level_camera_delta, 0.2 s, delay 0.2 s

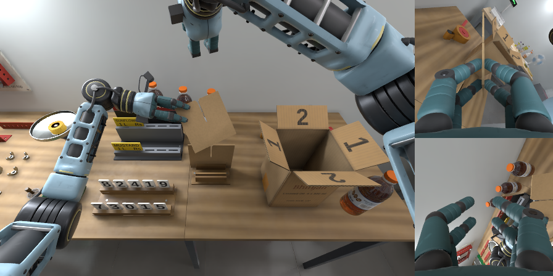R -23 150 441, -12 62 77, 26 77 -58, 25, tips 19 -21 131, 19 20 131, -19 20 131, -19 -21 131. L -67 346 404, 96 28 0, 21 -72 -66, 0, tips 19 6 131, 19 -8 130, -19 -8 130, -19 6 130. Base. Head 0 48. Camera 608, 0 74 67, 100 0 0

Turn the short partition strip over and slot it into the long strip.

R500500500500500500501t500500500i500501500m500501500r500500500 L489477524468483487500t500488493i500518490m500518490r500484491 B500500500
